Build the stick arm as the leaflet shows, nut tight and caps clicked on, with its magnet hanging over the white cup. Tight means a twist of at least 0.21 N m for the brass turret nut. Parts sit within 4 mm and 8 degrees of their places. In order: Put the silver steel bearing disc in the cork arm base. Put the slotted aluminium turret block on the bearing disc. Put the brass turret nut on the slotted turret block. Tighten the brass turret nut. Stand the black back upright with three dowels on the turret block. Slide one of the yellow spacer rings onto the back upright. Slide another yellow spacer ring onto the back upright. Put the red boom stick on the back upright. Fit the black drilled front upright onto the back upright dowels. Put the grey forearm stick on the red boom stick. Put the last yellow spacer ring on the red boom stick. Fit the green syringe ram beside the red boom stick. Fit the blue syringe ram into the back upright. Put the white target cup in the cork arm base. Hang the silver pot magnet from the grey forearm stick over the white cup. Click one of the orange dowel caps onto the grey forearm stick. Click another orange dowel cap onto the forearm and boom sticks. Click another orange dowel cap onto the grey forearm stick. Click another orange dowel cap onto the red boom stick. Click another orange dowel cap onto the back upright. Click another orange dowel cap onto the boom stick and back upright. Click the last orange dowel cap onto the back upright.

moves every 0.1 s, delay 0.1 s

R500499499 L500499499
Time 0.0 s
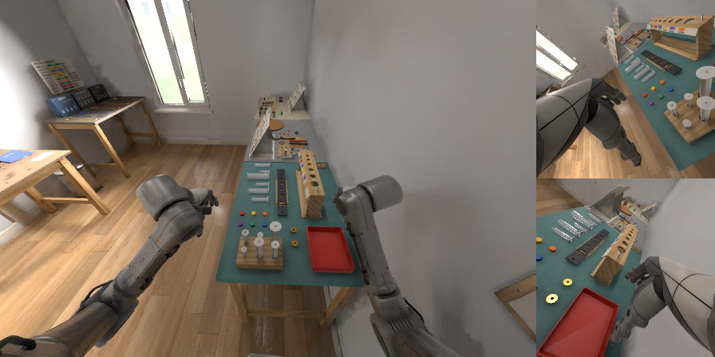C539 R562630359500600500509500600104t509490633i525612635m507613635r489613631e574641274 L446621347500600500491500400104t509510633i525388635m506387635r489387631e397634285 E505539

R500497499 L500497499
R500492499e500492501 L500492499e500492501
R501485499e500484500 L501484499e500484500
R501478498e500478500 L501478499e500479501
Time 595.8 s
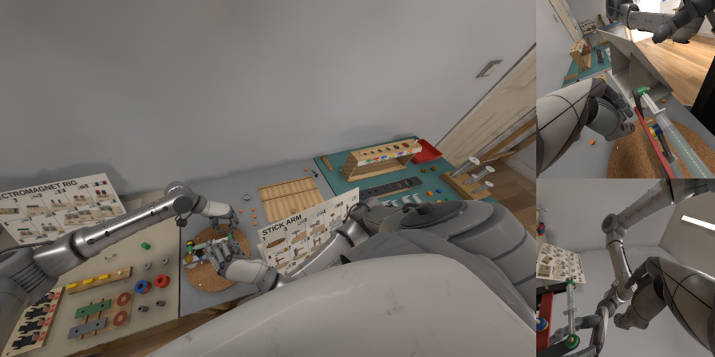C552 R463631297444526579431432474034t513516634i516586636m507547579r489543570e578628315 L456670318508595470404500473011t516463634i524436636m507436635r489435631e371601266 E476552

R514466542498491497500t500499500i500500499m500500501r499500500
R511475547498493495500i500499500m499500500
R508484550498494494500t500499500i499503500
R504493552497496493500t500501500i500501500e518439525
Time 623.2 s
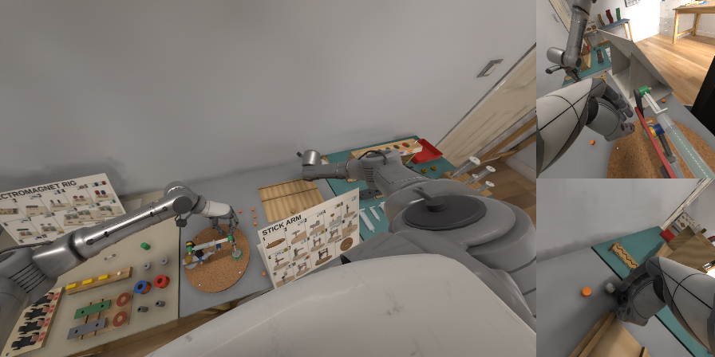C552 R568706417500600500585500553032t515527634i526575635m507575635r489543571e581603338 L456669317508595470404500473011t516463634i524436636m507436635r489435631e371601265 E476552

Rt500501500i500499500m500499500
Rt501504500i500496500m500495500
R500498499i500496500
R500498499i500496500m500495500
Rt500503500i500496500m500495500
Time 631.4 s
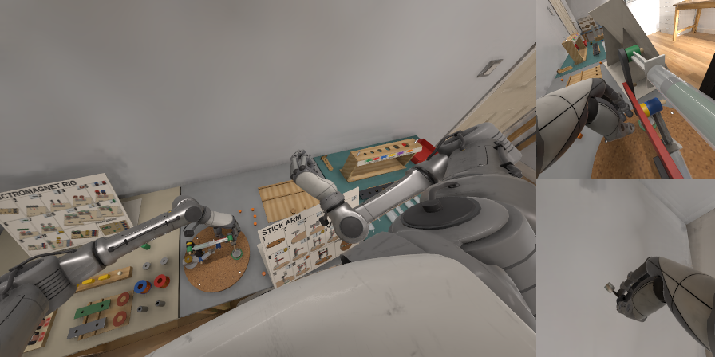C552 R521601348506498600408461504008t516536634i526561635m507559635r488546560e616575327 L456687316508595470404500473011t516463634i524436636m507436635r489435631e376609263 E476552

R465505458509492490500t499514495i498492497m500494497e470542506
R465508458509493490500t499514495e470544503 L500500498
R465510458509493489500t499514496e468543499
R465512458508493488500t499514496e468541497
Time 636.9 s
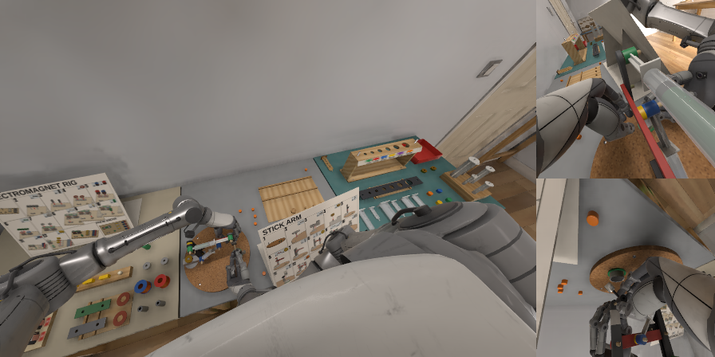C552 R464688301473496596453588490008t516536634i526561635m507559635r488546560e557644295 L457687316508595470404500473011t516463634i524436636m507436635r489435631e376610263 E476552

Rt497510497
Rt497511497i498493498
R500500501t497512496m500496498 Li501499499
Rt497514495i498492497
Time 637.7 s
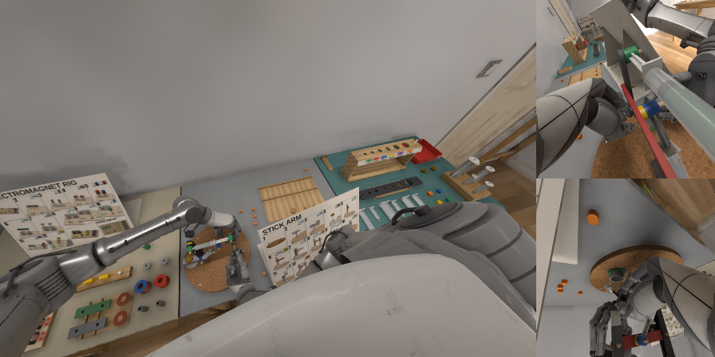C552 R464688302472496596453587490007t516537634i526561636m507559635r488546560e557644295 L457687316508595470404500473010t516463634i525437634m507436635r489435631e376610263 E476552

R500499502t497514495
Rt497514495 Li501498501
Rt497514495
Rt497514496
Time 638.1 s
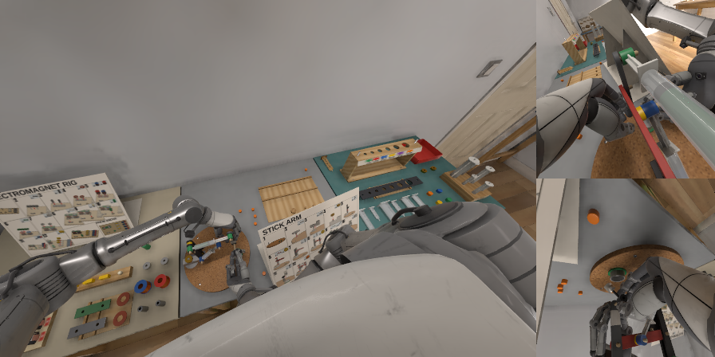C552 R464688302472496596453588490007t516537633i526561636m507559635r488546560e557644295 L457687316508595470404500473011t516463634i525436635m507436635r489435631e376610263 E476552

Rt497514496 Li501498501
Rt497514496
Rt497514495
R501499499t497514495 Li501498501
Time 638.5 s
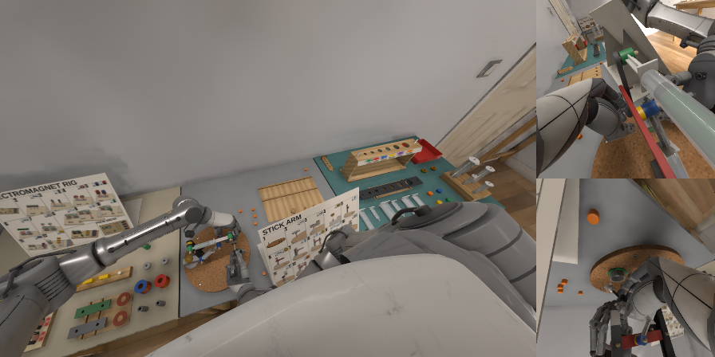C552 R464688302472496596453588490007t516536634i526561636m507559635r488546560e557644295 L457687316508595470404500473010t516463634i525436635m507436635r489435631e376610263 E476552

R502499497t497514495 L501500497
R502499495t497514495
R502500494t497514495i498491496
Rt496509497i498493497m499498499
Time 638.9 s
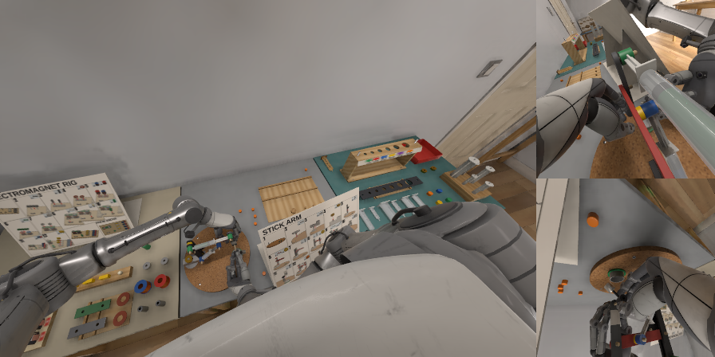C552 R465688301473496596453587490007t516537633i526561636m507559635r488546560e558644294 L457687316508595470404500473011t516463634i526435636m507436635r489435631e376610263 E476552

Rt496509497 Li499501499
Rt497509498
Rt497509497
R501499499t497510497
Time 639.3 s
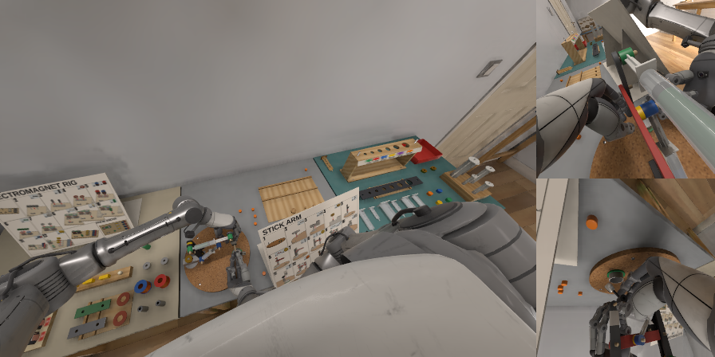C552 R465689300473496596453588490008t516536634i526561635m506559635r488546560e558644294 L457687316508595470404500473011t516463634i525436635m507436635r489435631e376610263 E476552

Rt496510497
Rt496509497
Rt496509497
Rt496509497
R500499501498500498500t496510497e499498506
R500498502496499496500t496510497
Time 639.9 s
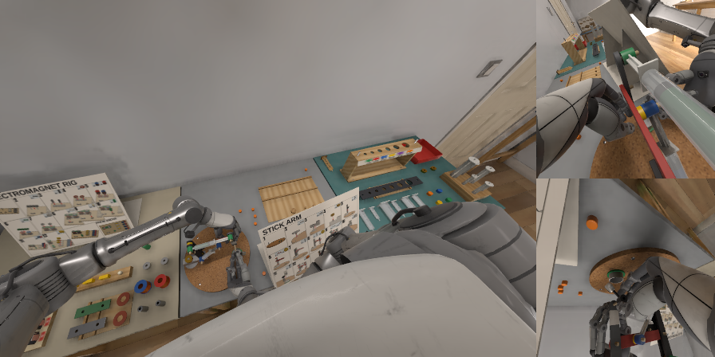C552 R465689300473496596453588490008t516536634i526561635m506559635r488546560e557644295 L457687316508595470404500473011t516463634i525436635m507436635r489435631e376610263 E476552

R500498502497499497500t496510497
R500498501t496510497
R501499501t496510497
Rt496509497
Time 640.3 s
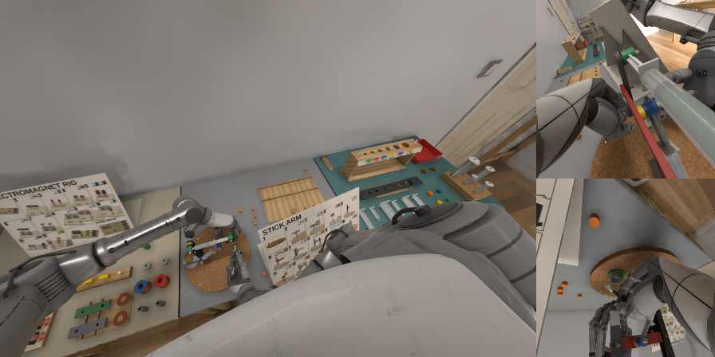C552 R465688301472501596456589486008t516536634i526561635m506559635r488546560e558643296 L457687316508595470404500473011t516463634i525436635m507436635r489435631e376610263 E476552

R500500500t496509497
R499500500t496510497
Rt496510497
R500498499t496510497
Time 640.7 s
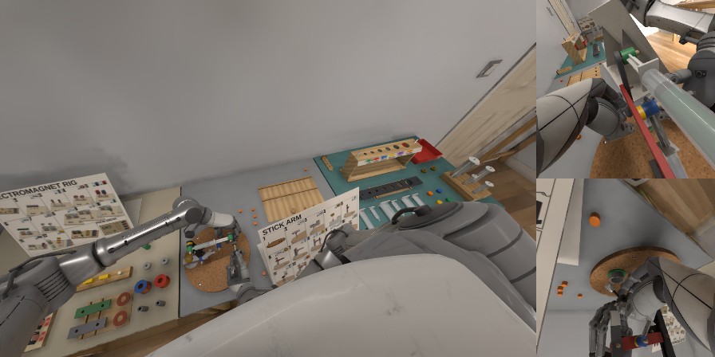C552 R464688302472500596456589487008t516536634i526561635m506559635r488546560e557643296 L457687316508595470404500473011t516463634i525436635m507436635r489435631e376610263 E476552

R501497499t496509497
R502498500t496509497
Rt496509497
R502500500t496510497
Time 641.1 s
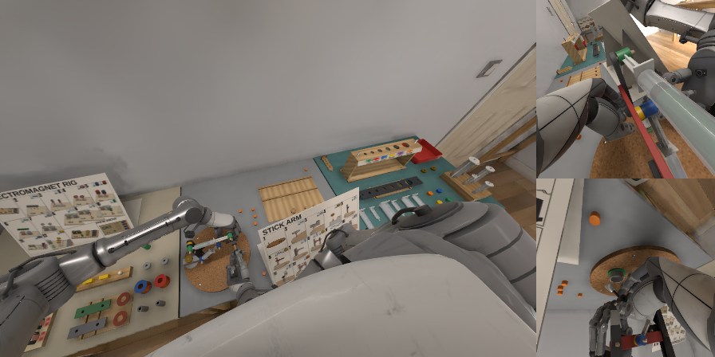C552 R465688302472501596456589487008t516536634i526561635m506559635r488546560e558643296 L457687316508595470404500473011t516463634i525436635m507436635r489435631e376610263 E476552

R501501500t496510497
R500502500t496509497
R499501499t496509497
Rt496509497
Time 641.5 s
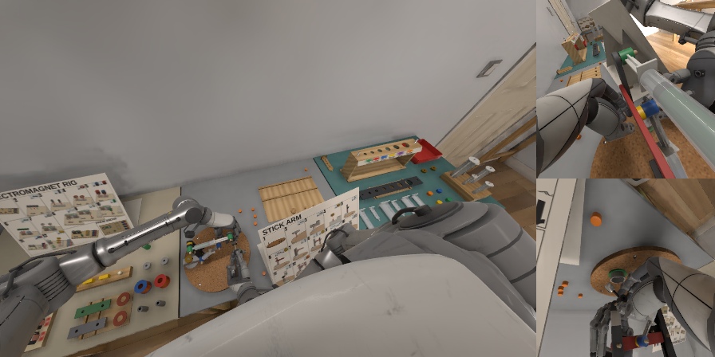C552 R465688302472500596456589487008t516536634i526561635m506559635r488546560e558643296 L457687316508595470404500473011t516463634i525436635m507436635r489435631e376610263 E476552

R499498499t496510497
Rt496510497
R501498500t496510497
R502498500t496509497
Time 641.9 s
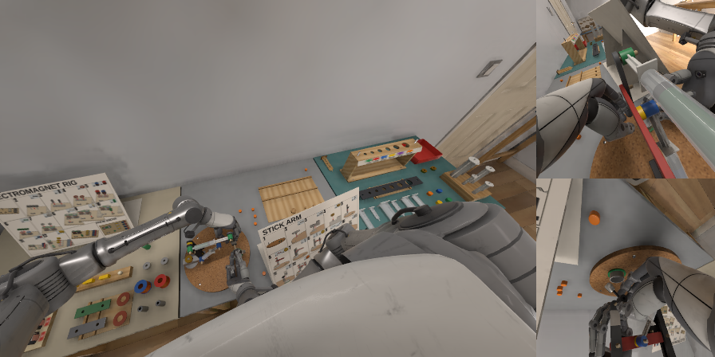C552 R464688302472500596456589487008t516536633i526561635m506559635r488546560e557643296 L457687316508595470404500473011t516463634i525436635m507436635r489435631e376610263 E476552

Rt496509497
R501500500t496509497
Rt496509497
R500500500t496509497
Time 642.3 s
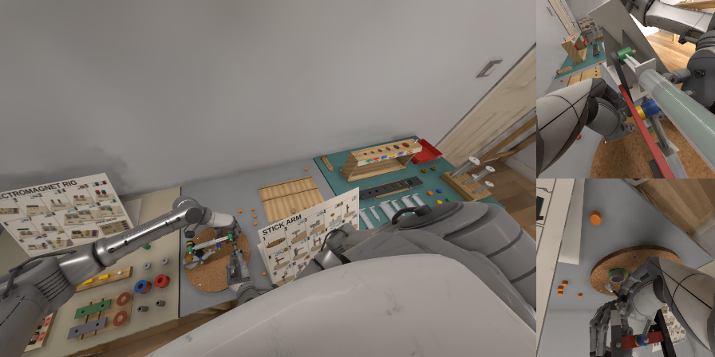C552 R464688302472500596456589487008t516536633i526561635m506559635r488546560e558643296 L457687316508595470404500473011t516463634i525436635m507436635r489435631e376610263 E476552

Rt496509497
R500499500t496509497
Rt496509497
Rt496509497
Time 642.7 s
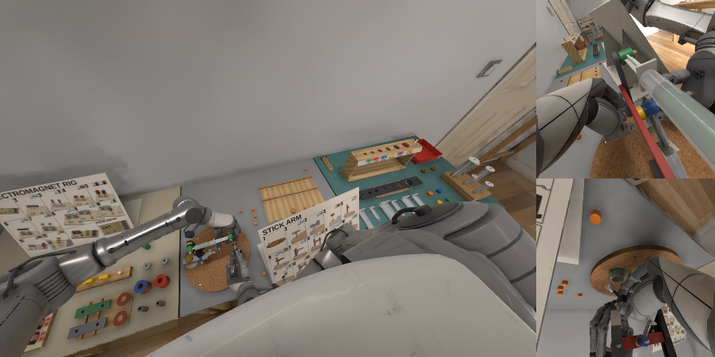C552 R464688302472500596456589487008t516536633i526561635m506559635r488546560e558643296 L457687316508595470404500473011t516463634i525436635m507436635r489435631e376610263 E476552

Rt496509497
Rt496509497
Rt496509497
Rt496509497
Rt496509497
R501499500t496509497
R501499501t496509497
R500499501t496509497
R499500501t496509497
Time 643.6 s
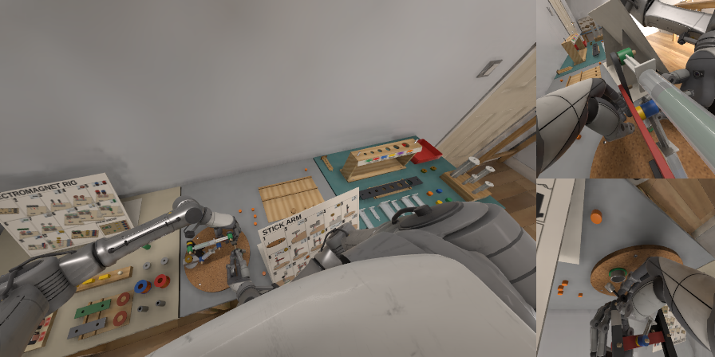C552 R464688303472500596456589487008t516536633i526561635m506559635r488546560e558643297 L457687316508595470404500473011t516463634i525436635m507436635r489435631e376610263 E476552

R499499502t496509497
R500499502t496509497i498492497
R500499502t496509497
R500499503t496509497
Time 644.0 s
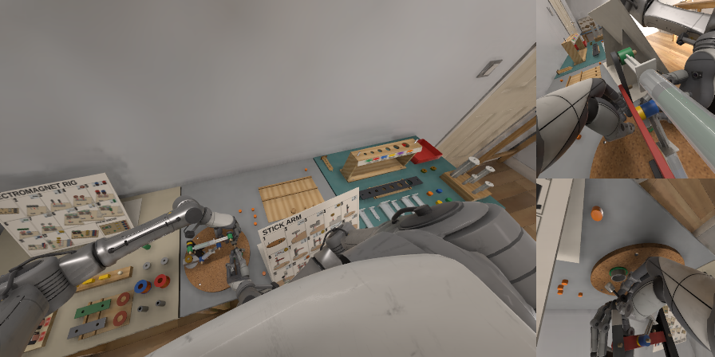C552 R464688303472500596456589487008t516536633i526561635m506559635r488546560e558643297 L457687316508595470404500473011t516463634i525436635m507436635r489435631e376610263 E476552

R500499503t496509498
R499500503t496510498
R499500502t496510498
R499499502t496510497
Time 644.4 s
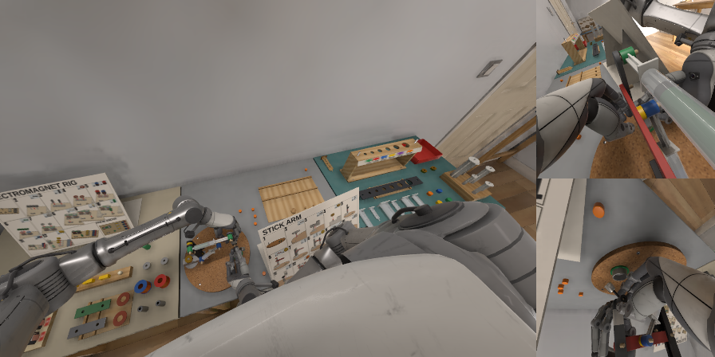C552 R464688305472500596456589487008t516536634i525561635m506559635r488546560e558643298 L457687316508595470404500473011t516463634i525436635m507436635r489435631e376610263 E476552

R499499502t496510497
R500499502t496510497
R500499502t496510497
R500499502t496510497
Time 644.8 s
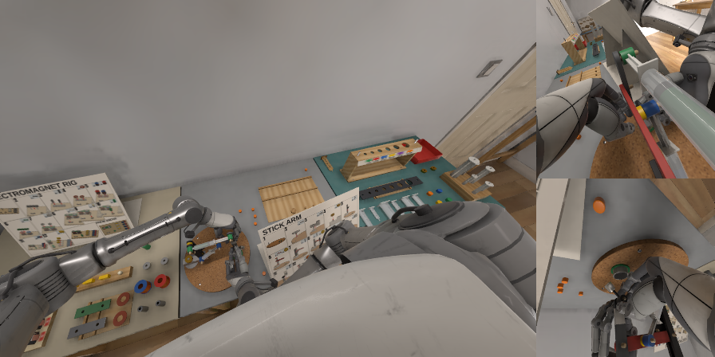C552 R463688306472500596456589487008t516536634i525561635m506559635r488546560e557642298 L457687316508595470404500473011t516463634i525436635m507436635r489435631e376610263 E476552

Rt496510497
R500500500t496510497
Rt496510497
Rt496510497
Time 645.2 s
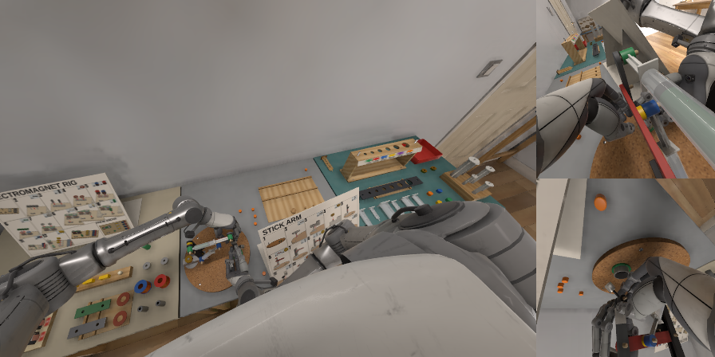C552 R463688307472500596456589487008t516536634i525561635m506559635r488546560e557642299 L457687316508595470404500473011t516463634i525436635m507436635r489435631e376610263 E476552

Rt496510497
Rt496510497
Rt496508497i499494498
Rt499503499i500498499m500499500
Rt500499500i500501500m500501500
hold
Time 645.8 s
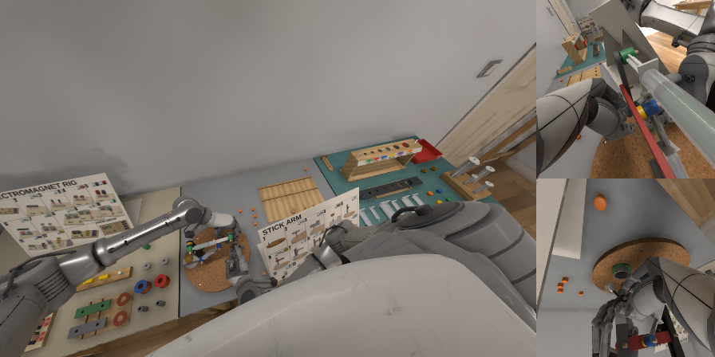C552 R463688307472500596456589487009t516535634i526562635m506559635r488546560e557642299 L457687316508595470404500473011t516463634i525436635m507436635r489435631e376610263 E476552

Rt500499500i499501500m500501500
Rt500499500m500501500
Rt500497500i500502500m500503500
Rt499495500i500506500m500507500r500499503
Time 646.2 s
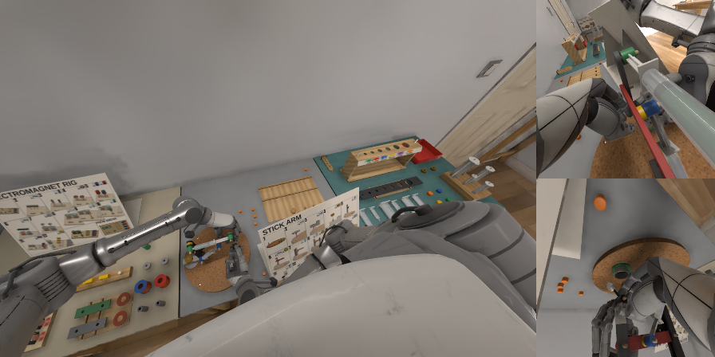C552 R463688307472500596456589487012t516534634i525564635m506561635r488546560e557642299 L457687316508595470404500473011t516463634i525436635m507436635r489435631e376610263 E476552

Rt499496500i500507500m500508500r501498506
Rt500498500i500504500r501498508
Rm500503500r501498507
R501499499t500497500i500503500m500505500r500499505
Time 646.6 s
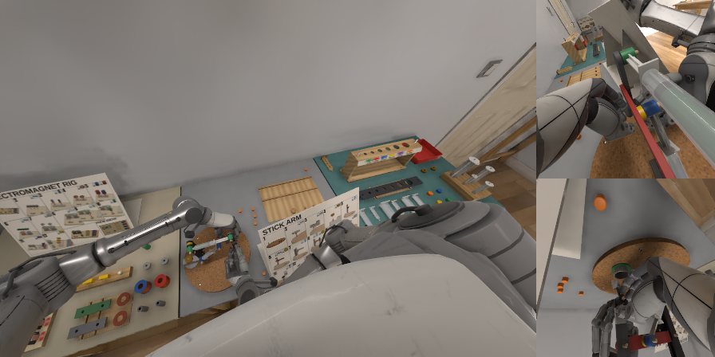C552 R463688307472500596456589487023t515530634i525570635m506569635r489544568e557642299 L457687316508595470404500473011t516463634i525436635m507436635r489435631e376610263 E476552

R501499498t500499500i500502500m500503500
R502499497t499496500i500505500m500505500r500500502
R502499496t499494500i500507500m500507500
R502500496i500507500 L500499501
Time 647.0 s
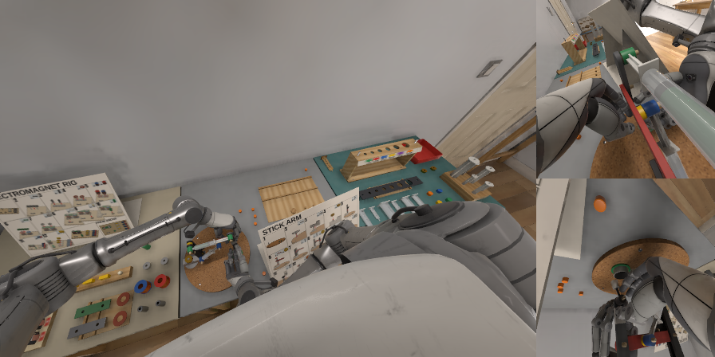C552 R463688306472500596456589487030t515527634i525573635m506573635r489543571e557642299 L457687316508595470404500473011t516463634i525436635m507436635r489435631e376610263 E476552

R501500496 L500499503
R501500496
R502499496
R503499494
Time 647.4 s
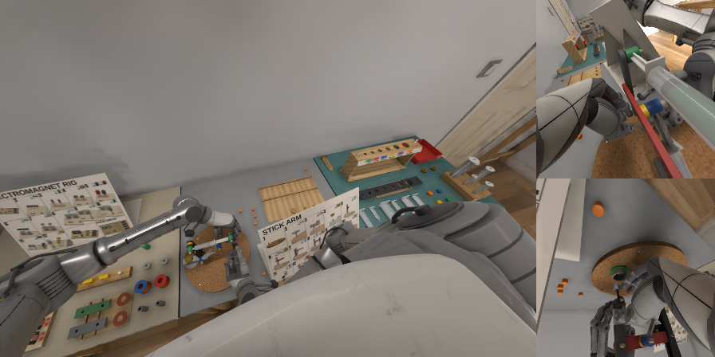C552 R463688305472501596456589487040t514523634i525579635m506579635r489543571e557643298 L457687317508595470404500473011t516463634i525436635m507436635r489435631e377610264 E476552

R503499492
R504499487
R504499483e499503493
R503500487e498502496
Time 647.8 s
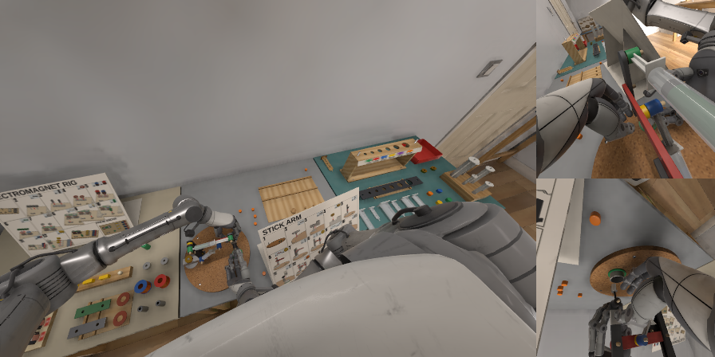C552 R465688301472500596456589486040t514522634i525579635m506579635r489543571e558643295 L457687317508595470404500473011t516463634i525436635m507436635r489435631e377610264 E476552

hold
L500499500
R501499500
hold
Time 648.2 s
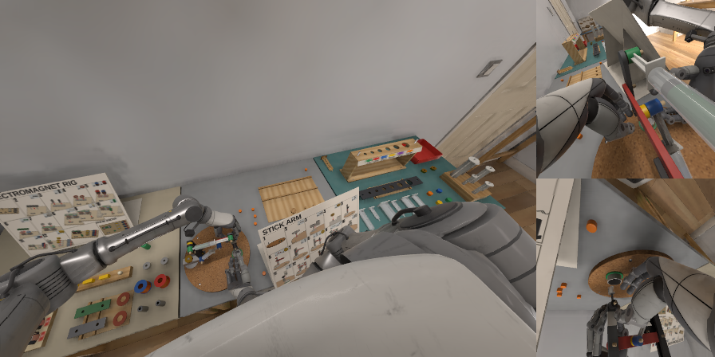C552 R465688299472500596456589487040t514522634i525579635m506579635r489543571e558644294 L457687317508595470404500473011t516463634i525436635m507436635r489435631e377610264 E476552

hold
hold
R502496488498503504500
R503491478496505508500t500502500i500498500m500499500
R500484478494505512500t501506500i500495500m500495500
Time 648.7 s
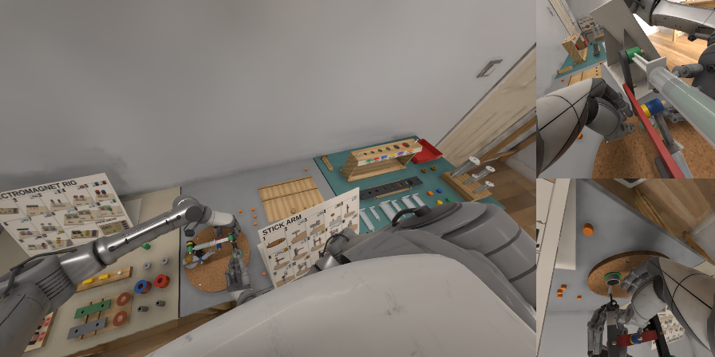C552 R466687295474501597452587486040t514523634i525579635m506579635r489543571e558644293 L457687317508595470404500473011t516463634i525436635m507436635r489435631e377609264 E476552

R497479483493503516500i500491500m500492500
R495476489492501517500i500495500m500496500
R494474492491499517500t501503500i500495500m500495500e507496509
R493472494491498517500t500503500i500497500m500496500e506495512
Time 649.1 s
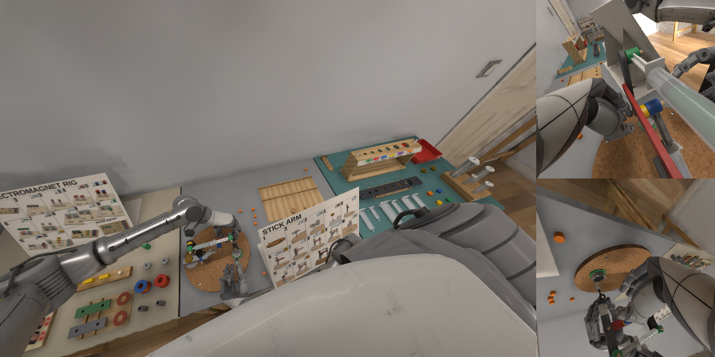C552 R464678289477507597434572479028t515528634i525572636m506572635r489543571e561645289 L457687317508595470404500473011t516463634i525436635m507436635r489435631e377610264 E476552

R493472495491497517500t501503500e507495512
R492471495492496517500t500501500m501500500e507494513
R492471496492496516500t500506499i500496499m500498499r500500499e506493515
R493471497492495516500t500502500i500499500m500500501r499500500e506493516
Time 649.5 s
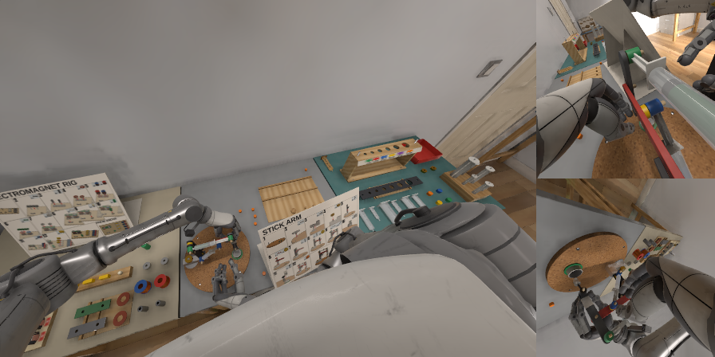C552 R460665287469515594418547466021t515532634i525568635m507569635r489543571e564643295 L457687317508595470404500473011t516463634i525436635m507436635r489435631e377610264 E476552

R493471499492495517500t500504499i500498499m500498499r500500499e507492517
R494471502492496517500t500499501i500502501m500501501r500500501e508491518
R496471505491496517500i500501500e509490519
R500471511491497516500e512488520
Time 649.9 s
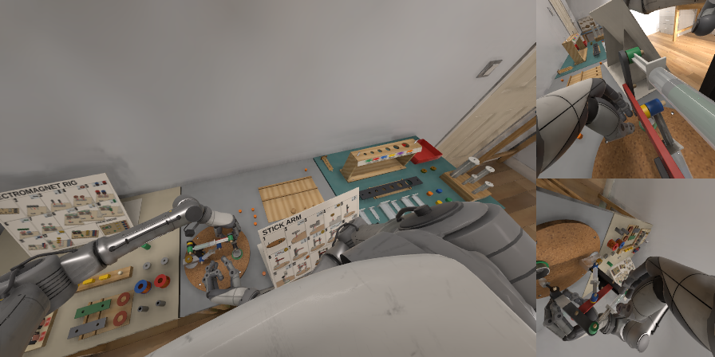C552 R457654287460518590413524457018t516534634i525568635m507568635r489543571e567640300 L457687317508595470404500473011t516463634i525436635m507436635r489435631e377610264 E476552

R502471517490499515500e514486520
R506471523489502515500e516485520
R509472529488504514500
R513473535488505513500
